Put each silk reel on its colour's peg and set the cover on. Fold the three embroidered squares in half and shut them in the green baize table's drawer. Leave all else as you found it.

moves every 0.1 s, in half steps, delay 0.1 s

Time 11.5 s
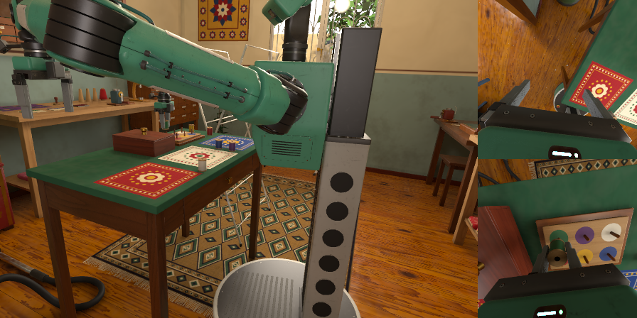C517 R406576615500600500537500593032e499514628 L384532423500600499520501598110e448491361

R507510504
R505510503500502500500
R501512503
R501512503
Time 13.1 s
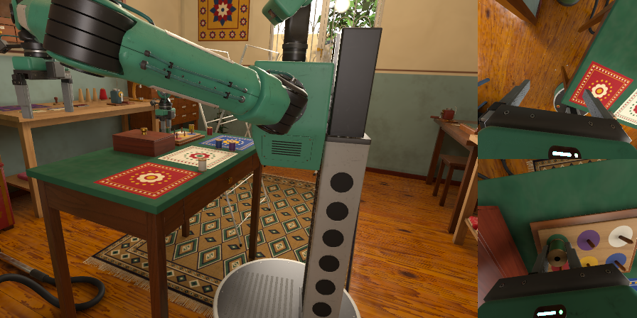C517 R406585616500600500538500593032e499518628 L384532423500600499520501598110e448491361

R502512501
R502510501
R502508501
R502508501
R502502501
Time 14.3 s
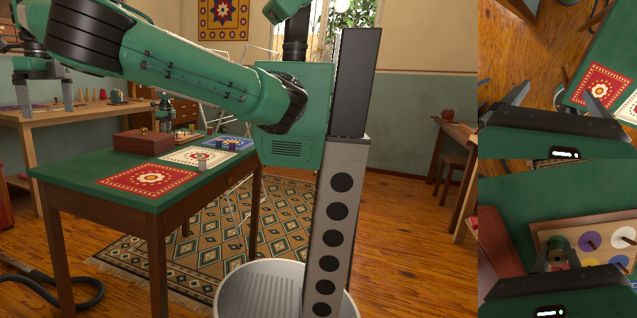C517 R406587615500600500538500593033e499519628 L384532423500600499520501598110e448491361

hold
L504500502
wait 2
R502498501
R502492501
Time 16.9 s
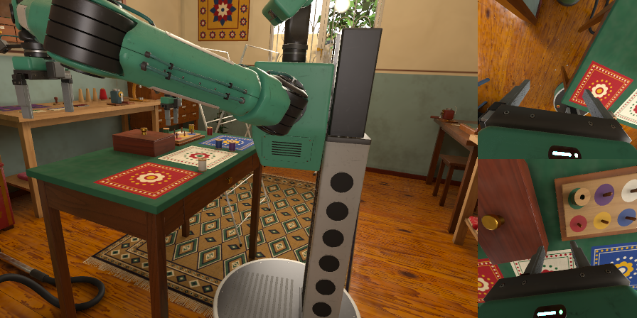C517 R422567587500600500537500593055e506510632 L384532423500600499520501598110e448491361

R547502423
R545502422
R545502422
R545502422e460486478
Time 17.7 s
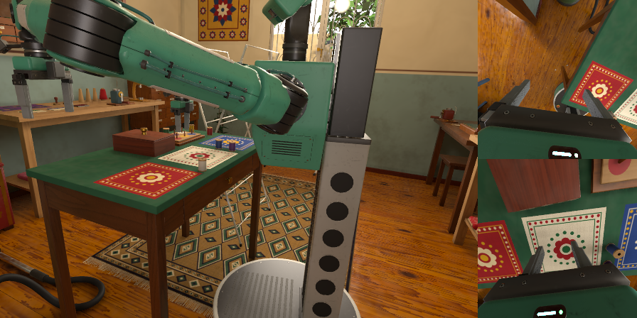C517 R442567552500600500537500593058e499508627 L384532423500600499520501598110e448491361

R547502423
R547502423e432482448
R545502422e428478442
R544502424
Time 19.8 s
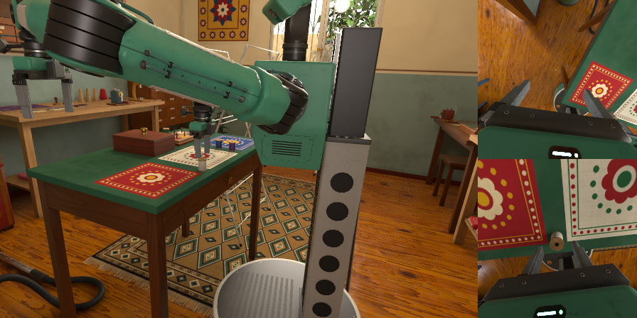C517 R467581507500600500537500593058e469511601 L384532423500600499520501598110e448490361

R502548501
R502546501
R501534503
R501520503
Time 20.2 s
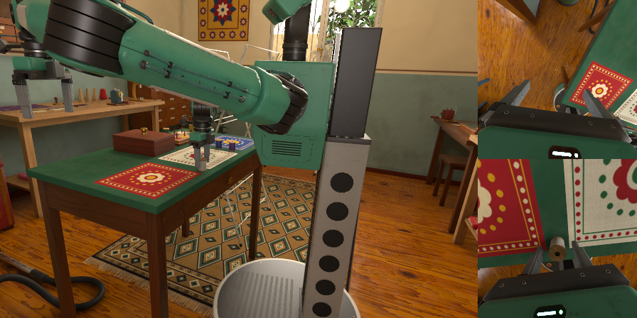C517 R467591507500600500537500593058e468517600 L384532423500600499520501598110e448490361

R501510503
hold
hold
R504502502498500499493
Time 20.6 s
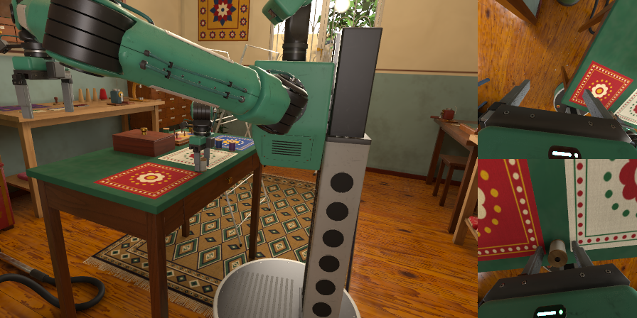C517 R466592507500600500537500593058e468517600 L384532423500600499520501598110e448490361

hold
R501502503500500500493
R501502503499500502493
hold
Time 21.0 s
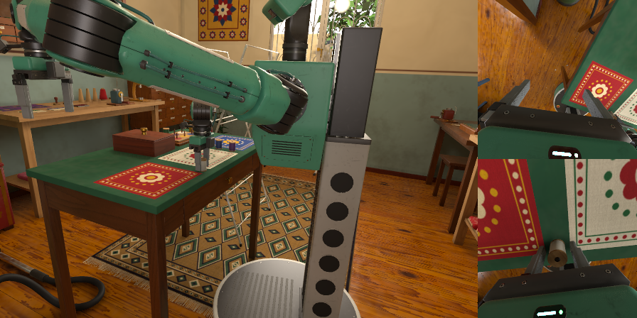C517 R466592507500600499537501593044e468518600 L384532423500600499520501598110e448490361

R501502503500500500493
hold
R502500501500500500493
hold
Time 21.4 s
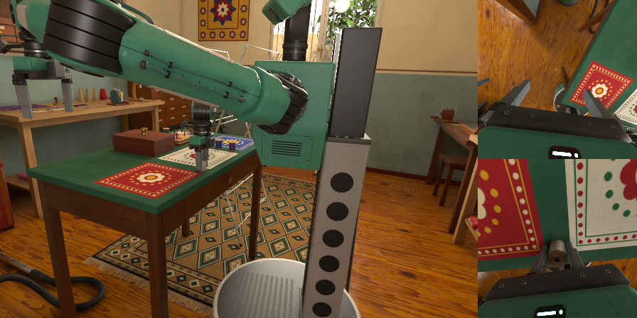C517 R466592507500600499537501593033e468518600 L384532423500600499520501598110e448490361

R503502504500500500493
hold
hold
R502502501500500500504
hold
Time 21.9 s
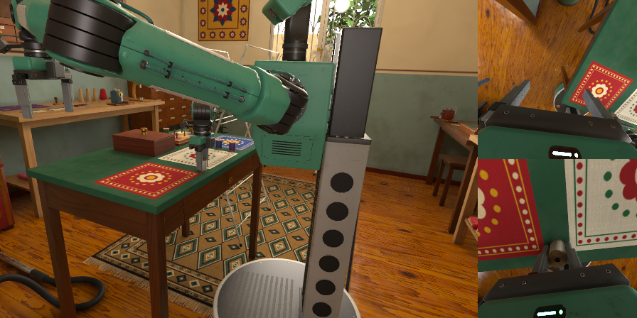C517 R467592507500600499537500593032e468518600 L384532423500600499520501598110e448490361

hold
hold
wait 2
R501484503
R501464503
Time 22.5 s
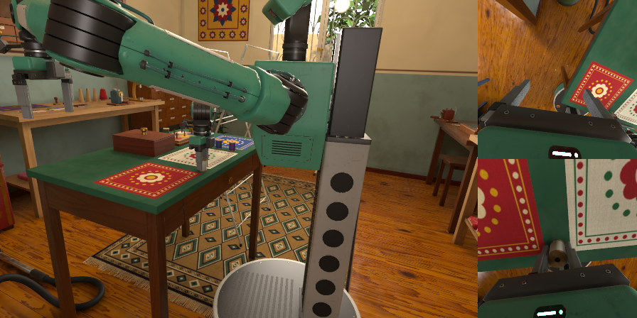C517 R466591507500600499537500593033e468517600 L384532423500600499520501598110e448490361

R503446504e489458481
R503434504
R497426514
R491426531
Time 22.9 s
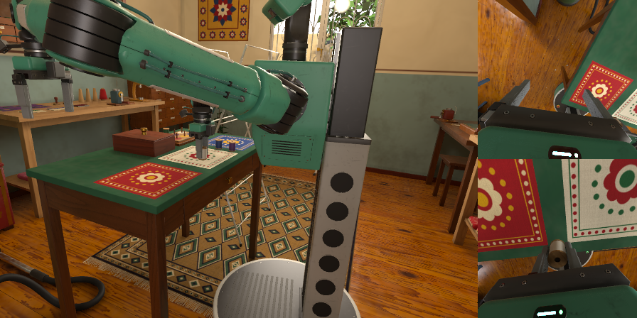C517 R466577508500600499537500593033e471508603 L384532423500600499520501598110e448490361

R485442553
R481464571
R475482582
R473496587e543496539
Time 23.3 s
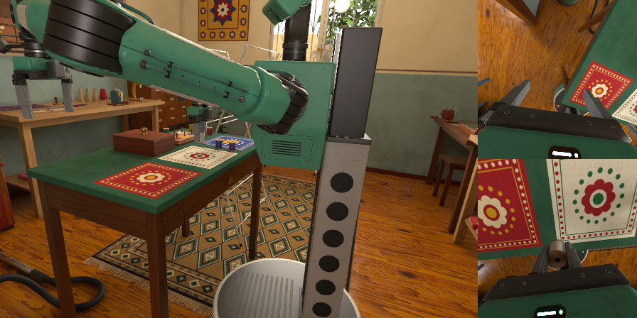C517 R462567522500600499537501593033e483505615 L384532423500600499520501598110e448490361

R474502588
R474502585
R474502585
R474502588502500501500
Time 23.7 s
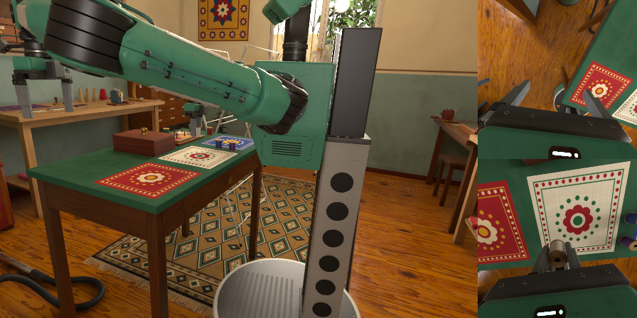C517 R455567541500600499537501593033e498507627 L384532423500600499520501598110e448491361

R474502588
R474502585e525498512
R474502585e523498512
R474500585e522500511
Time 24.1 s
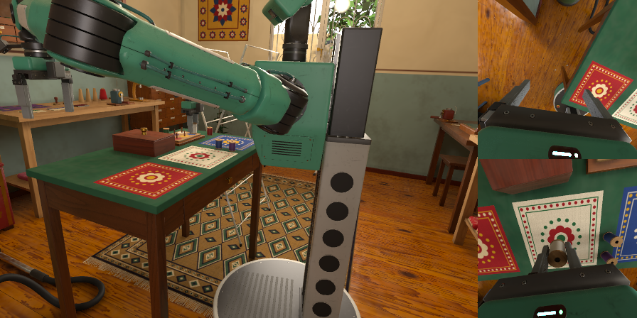C517 R449567560500600499537501593033e510509633 L384532423500600499520501598110e448491361

R475500586e515498505
R475502586
R474502585
R474500585
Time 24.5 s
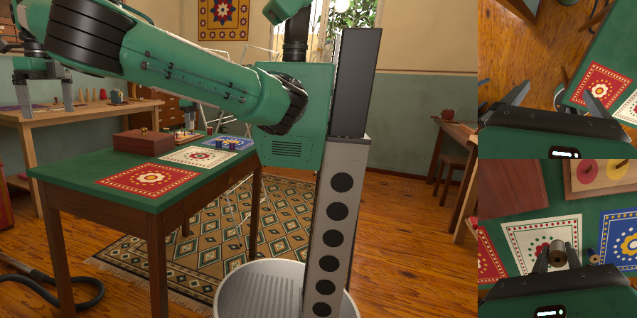C517 R443567579500600499537501593033e518511637 L384532423500600499520501598110e448491361

R474500585
R474502585
R475502586
R474502588e488494496
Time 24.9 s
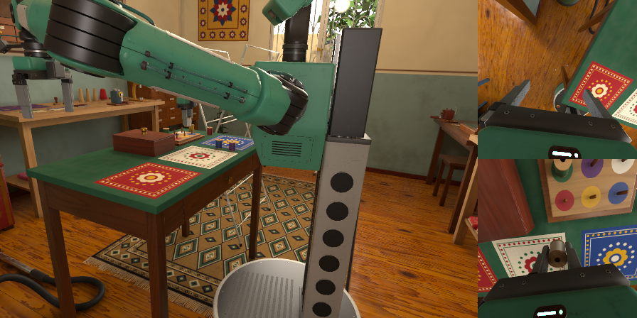C517 R437567598500600499537500593033e522512638 L384532423500600499520501598110e448491361

R474502585e487490496
R474502585
R474502585
R474500585
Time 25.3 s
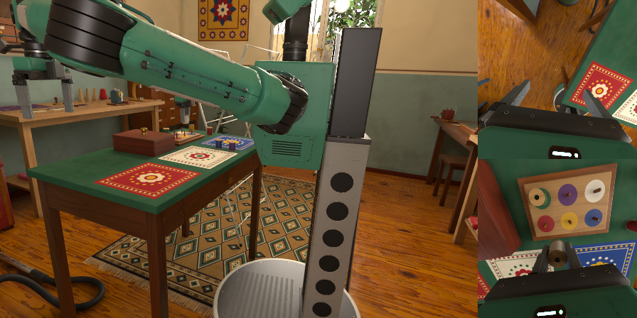C517 R430567616500600499537501593033e522512638 L384532423500600499520501598110e448491361

R474500585
R474502585
R474508583
R476514580
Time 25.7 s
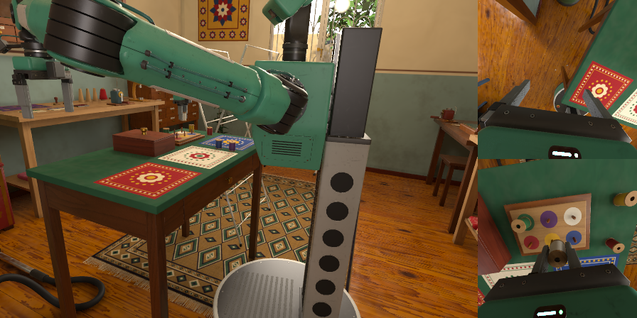C517 R424567635500600499537501593033e518513637 L384532423500600499520501598110e448491361

R480522568e464496487
R484532550
R493534528
R499532511
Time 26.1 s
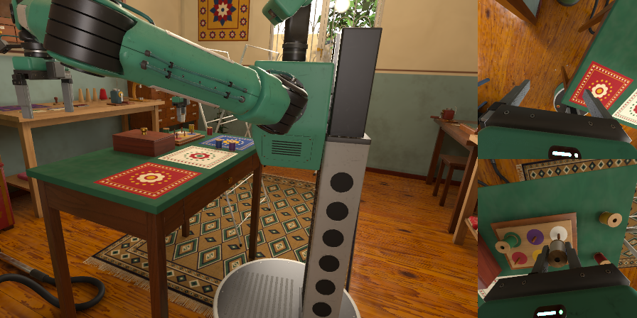C517 R421573646500600500537500593033e513515635 L384532423500600499520501598110e448491361

R500518504
hold
hold
R502504501
R502508501
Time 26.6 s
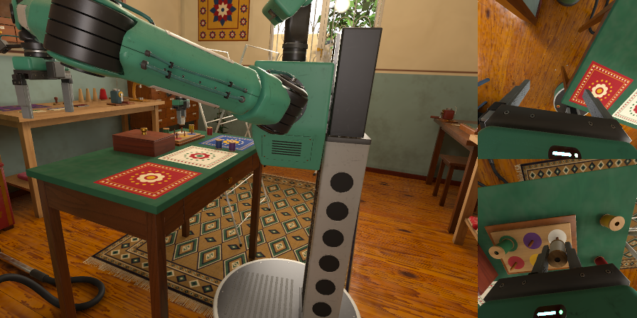C517 R421575647500600500537500593033e513515635 L384532423500600499520501598110e448491360

R502510501500502500500
R500512500
R500512500
R502512501
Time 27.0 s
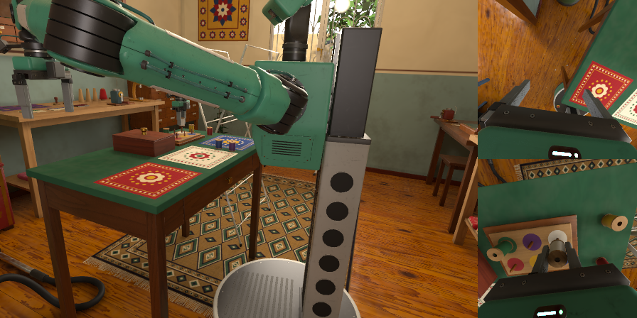C517 R420578646500600500538500593033e513516635 L384532423500600499520501598110e448491361

R504512502
R501512503
R501514503
R502514501
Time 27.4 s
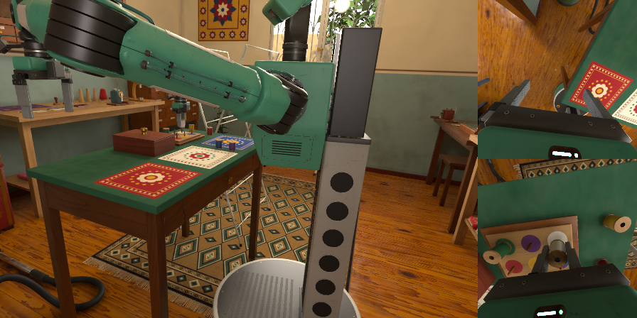C517 R420580646500600500538500593033e512517635 L384532423500600499520501598110e448491361

R502512501
R502512501
R502512501
R501512503
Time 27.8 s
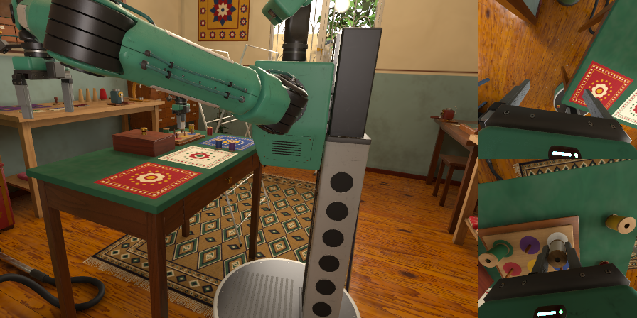C517 R421582646500600500538500593033e512518635 L384532423500600499520501598110e448491361

R501512503
R502512501
R502512501
R502514501
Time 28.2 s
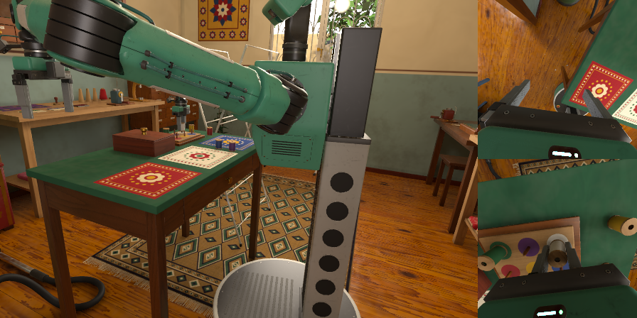C517 R420584646500600500538500593033e512519635 L384532423500600499520501598110e448491361

R501514503
R501512503
R502510501
R502508501
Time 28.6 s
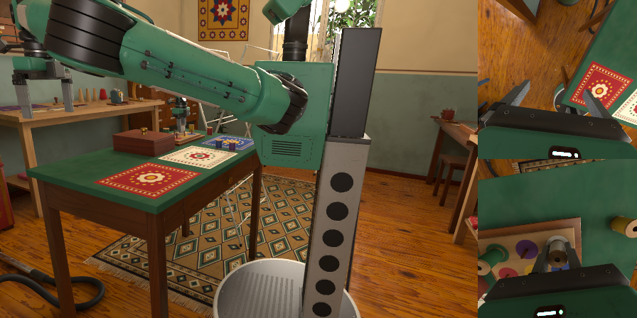C517 R420587646500600500538500593033e512520635 L384532423500600499520501598110e448491361

R502508501
R502502501
hold
hold
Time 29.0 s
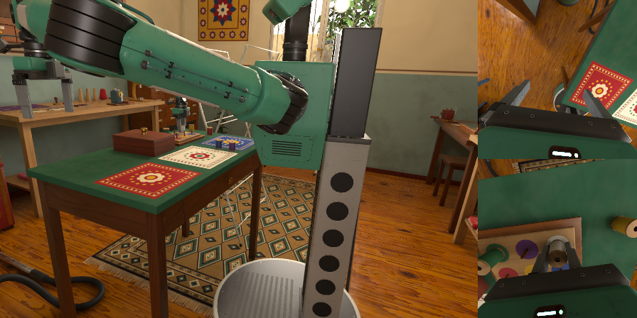C517 R420587646500600500538500593033e512520635 L384532423500600499520501598110e448491361

hold
hold
hold
R501502503500500500520
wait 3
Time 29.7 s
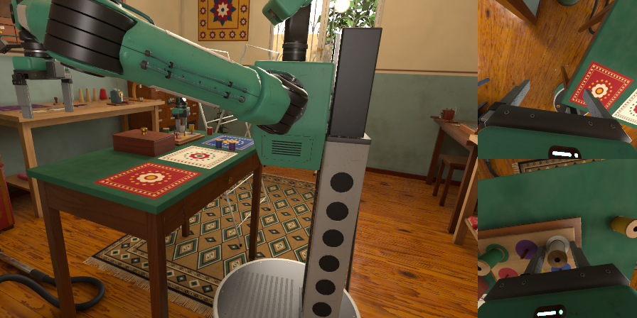C517 R420587646500600500538500593053e512520635 L384532423500600499520501598110e448491361

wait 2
R502498501
R502492501
R501480503
R501468503
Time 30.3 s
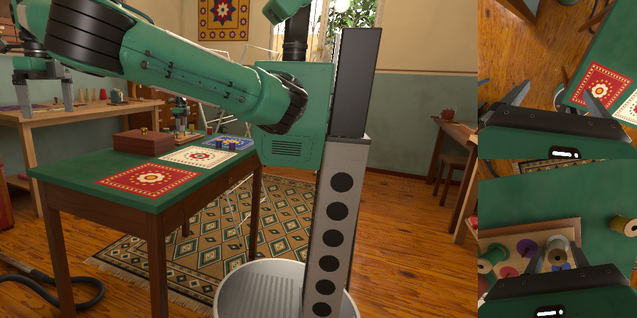C517 R420584646500600500538500593053e512519635 L384532423500600499520501598110e448491361

R504458502
R502450501
R502458501
R502480501
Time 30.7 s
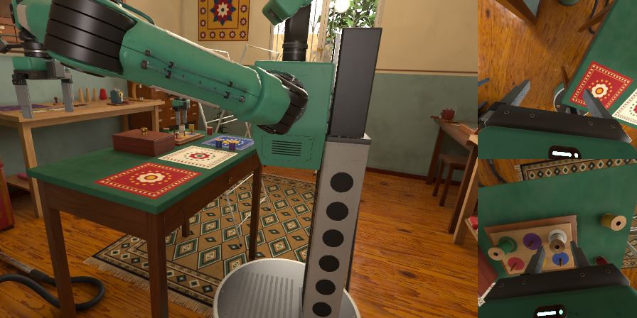C517 R421574646500600500538500593053e513516635 L384532423500600499520501598110e448491361

hold
hold
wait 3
R502504501
hold
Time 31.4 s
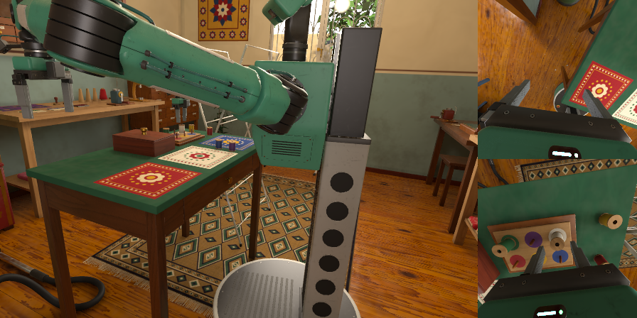C517 R421573646500600500538500593053e513515635 L384532423500600499520501598110e448491361

hold
hold
R505488498
R512474493
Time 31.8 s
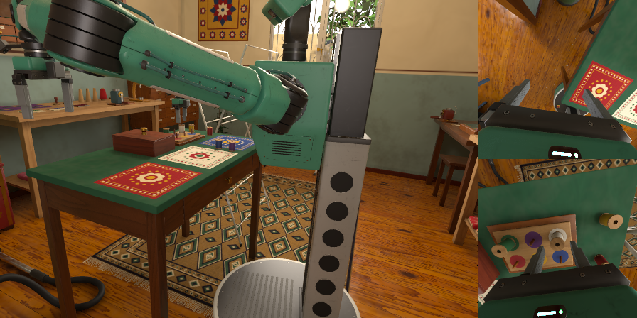C517 R421572646500600500538500593053e513515635 L384532423500600499520501598110e448491361

R529472478
R545478464
R557488452499500497500
R564498447497500496503
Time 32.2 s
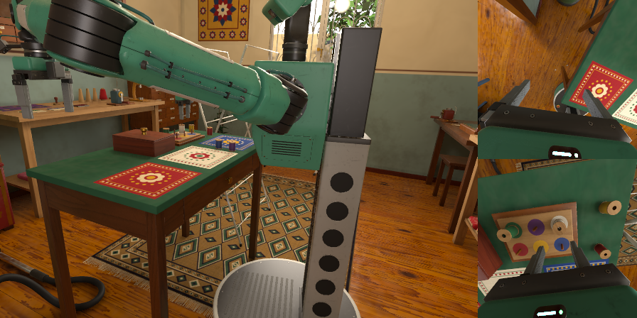C517 R430567638501600500538499593053e523514638 L384532423500600499520501598110e448491360

R566502443496500496500
R568502444e538494508
R568502444497500496500
R568504444498500495500
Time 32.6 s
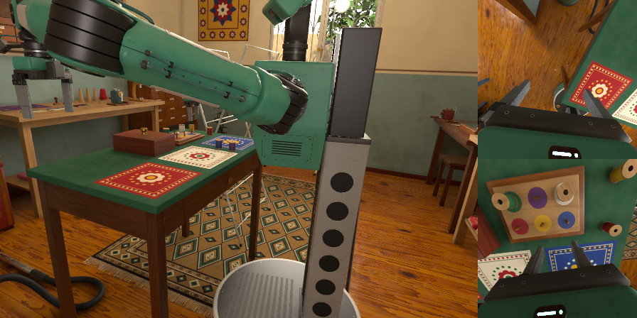C517 R444567625503600499538500593056e535514641 L384532423500600499520501598110e448491361

R566504443498500495500
R566504443497500496500
R568502444496500496500
R568502444496500496503
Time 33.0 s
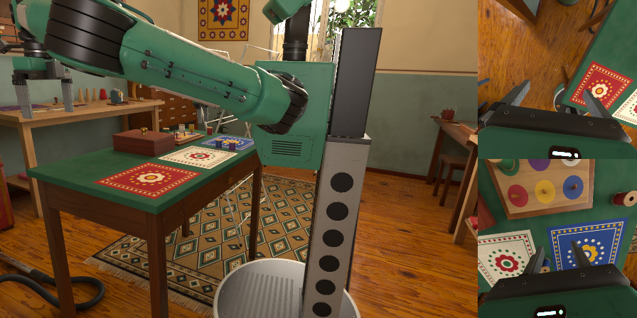C517 R458567613506600498538500593056e545516642 L384532423500600499520501598110e448491361

R566504443497500496500
R566504443497500496500
R568502444497500496500
R567502446497500496500
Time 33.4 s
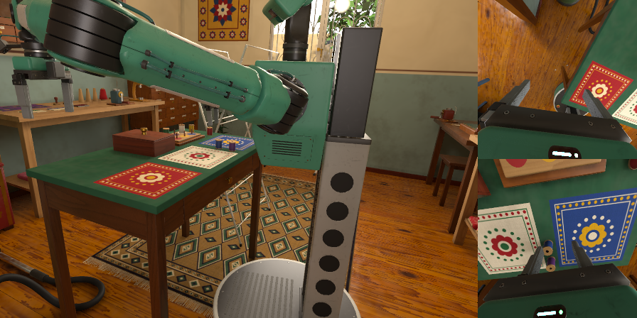C517 R473567600508600497538500593059e554518642 L384532423500600499520501598110e448491361

R568504444498500495500
R566506443498500495500
R565512445496500496500
R561522450496500496500
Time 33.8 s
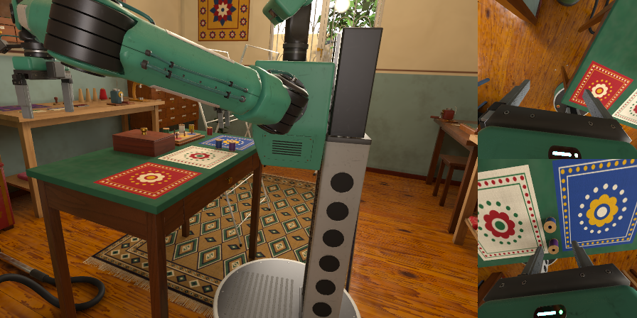C517 R487568587511599496538500593059e560519642 L384532423500600499520501598110e448491361

R545536464 L504500502
R528546480
R513542491
R505534498
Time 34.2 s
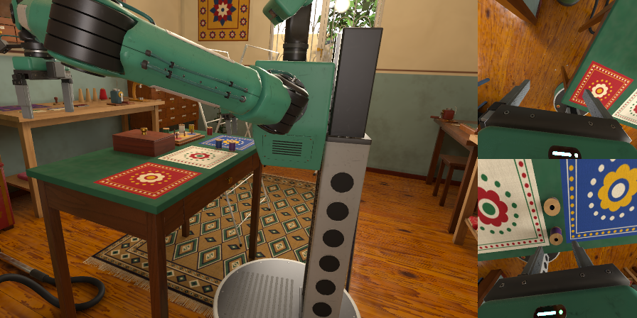C517 R494576581512599495538500593059e563520641 L384532423500600499520501598110e448491361

R502520501
hold
hold
R504510502
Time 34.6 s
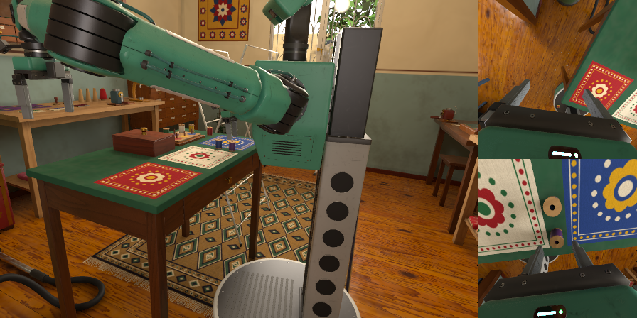C517 R494579581513599495538500593059e563520641 L384532423500600499520501598110e448491361

R504522502
R502536501500498500500
R502544501
R501548503
